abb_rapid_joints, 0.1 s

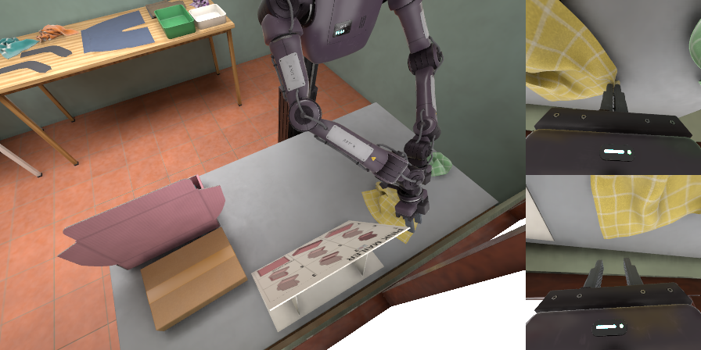R joints 45 9 -56 50 -28 -41 63, 674 -33 99, 51 13 -85, -26 97 0, 37. L joints 33 21 -60 66 -23 -50 83, 579 119 26, 45 4 -89, -9 100 0, 2. Torso joints 870. Base. Camera 734 -606 885, -52 23 -83, 46 88 -4
T_ROB_R: MoveAbsJ [45.2,8.9,-56.3,50.4,-27.7,-40.6,63.5], vmax, fine, tool0;
T_ROB_R: g_MoveTo 37.3;
T_ROB_L: MoveAbsJ [32.5,21.5,-59.6,66.4,-22.8,-50.4,82.7], vmax, fine, tool0;
T_ROB_L: g_MoveTo 2.0;
Set_torso [870.1];
Set_base [0.0,0.0,0.0];

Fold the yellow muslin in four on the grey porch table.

T_ROB_R: MoveAbsJ [45.3,8.7,-56.4,49.7,-27.5,-40.2,63.3], vmax, fine, tool0;
T_ROB_L: MoveAbsJ [32.6,21.5,-59.6,66.4,-22.9,-50.4,82.8], vmax, fine, tool0;
T_ROB_L: g_MoveTo 0.0;
Set_base [0.1,0.0,0.0];
